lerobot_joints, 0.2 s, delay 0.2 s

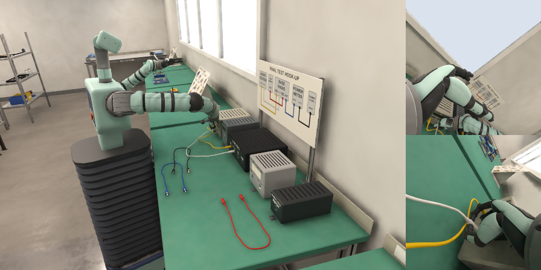R joints 83 36 -97 69 117 -30 -31, 586 -54 889, 19 -6 -98, 30 95 0, 1, tips 17 29 90, 20 47 92, 5 37 53. L joints 31 66 -1 117 121 -32 80, 466 195 1312, -2 -98 18, -100 2 3, 81, tips 13 10 103, 18 -89 104, 3 -89 105. Torso joints 296. Base. Camera -134 -1375 1553, 40 82 -42, 88 -46 -7
{"right_j1.pos": 83.1, "right_j2.pos": 36.1, "right_j3.pos": -97.1, "right_j4.pos": 68.8, "right_j5.pos": 116.8, "right_j6.pos": -29.6, "right_j7.pos": -30.6, "right_grip.pos": 1, "right_thumb_x.pos": 16.7, "right_thumb_y.pos": 28.7, "right_thumb_z.pos": 90.2, "right_index_x.pos": 19.7, "right_index_y.pos": 46.9, "right_index_z.pos": 91.7, "right_middle_x.pos": 5.2, "right_middle_y.pos": 37.4, "right_middle_z.pos": 52.9, "left_j1.pos": 31.2, "left_j2.pos": 66.0, "left_j3.pos": -0.8, "left_j4.pos": 117.0, "left_j5.pos": 121.0, "left_j6.pos": -32.4, "left_j7.pos": 80.1, "left_grip.pos": 100, "left_thumb_x.pos": 12.7, "left_thumb_y.pos": 10.3, "left_thumb_z.pos": 103.3, "left_index_x.pos": 17.8, "left_index_y.pos": -89.0, "left_index_z.pos": 104.3, "left_middle_x.pos": 3.4, "left_middle_y.pos": -89.5, "left_middle_z.pos": 105.3, "t1.pos": 295.9, "forward.pos": 0.0, "left.pos": 0.0, "turn_left.pos": 0.0}

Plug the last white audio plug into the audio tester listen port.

{"right_j1.pos": 84.1, "right_j2.pos": 36.8, "right_j3.pos": -98.8, "right_j4.pos": 71.4, "right_j5.pos": 114.8, "right_j6.pos": -27.9, "right_j7.pos": -28.0, "right_grip.pos": 0, "right_thumb_x.pos": 15.8, "right_thumb_y.pos": 39.7, "right_thumb_z.pos": 85.1, "right_index_x.pos": 17.5, "right_index_y.pos": 37.7, "right_index_z.pos": 86.2, "right_middle_x.pos": 5.2, "right_middle_y.pos": 37.4, "right_middle_z.pos": 52.8, "left_j1.pos": 31.1, "left_j2.pos": 66.1, "left_j3.pos": -0.7, "left_j4.pos": 117.2, "left_j5.pos": 121.0, "left_j6.pos": -32.3, "left_j7.pos": 80.2, "left_grip.pos": 100, "left_thumb_x.pos": 12.7, "left_thumb_y.pos": 10.2, "left_thumb_z.pos": 103.3, "left_index_x.pos": 17.8, "left_index_y.pos": -89.0, "left_index_z.pos": 104.3, "left_middle_x.pos": 3.4, "left_middle_y.pos": -89.4, "left_middle_z.pos": 105.3, "t1.pos": 295.9, "forward.pos": 0.0, "left.pos": 0.1, "turn_left.pos": 0.0}
